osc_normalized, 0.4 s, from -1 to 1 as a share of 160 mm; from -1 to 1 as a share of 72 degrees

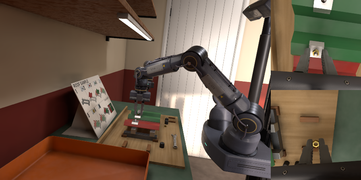R 542 -259 135, 0 0 -100, 10 -99 0, 12. L 553 2 107, 0 0 -100, -100 -4 0, 23. Base. Camera 428 1059 439, 14 -97 -19, -98 -16 9

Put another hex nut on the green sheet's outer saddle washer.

[0.000, 0.000, 0.000, 0.000, 0.000, 0.000, 1.00, 0.006, 0.000, -0.001, 0.000, 0.001, 0.069, 1.00, 0.000, 0.000, 0.000]
